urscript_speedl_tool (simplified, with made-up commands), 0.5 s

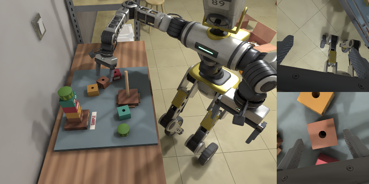R -197 672 755, -20 94 -28, -82 0 58, 78. L 278 512 330, 0 100 0, -66 0 75, 110. Camera 742, -2 73 69, 100 2 0

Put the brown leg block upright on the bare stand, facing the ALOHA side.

right: speedl(in_tool([-0.007, 0.000, 0.019, 0.01, -0.01, 0.00]), a=5)
right: rq_move(220)
left: speedl(in_tool([0.000, 0.000, 0.000, 0.00, 0.00, 0.00]), a=5)
left: rq_move(0)
